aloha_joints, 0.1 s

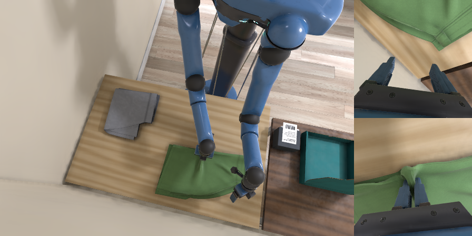R joints -46 44 44 0 -87 22, 489 214 17, 0 0 -100, -41 91 0, 12. L joints 29 23 96 1 -99 35, 560 476 121, 31 14 -94, -86 46 -21, 80. Torso joints 645. Base. Camera 736 248 1280, -25 -21 -94, -61 79 -2
[0.508, 0.398, 1.680, 0.024, -1.731, 0.613, 0.85, -0.809, 0.760, 0.765, 0.001, -1.522, 0.392, 0.13, 0.645, 0.000, 0.000, 0.000]

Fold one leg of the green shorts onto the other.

[0.495, 0.400, 1.671, 0.027, -1.733, 0.599, 0.85, -0.801, 0.736, 0.814, 0.019, -1.525, 0.383, 0.06, 0.645, 0.000, 0.000, 0.000]
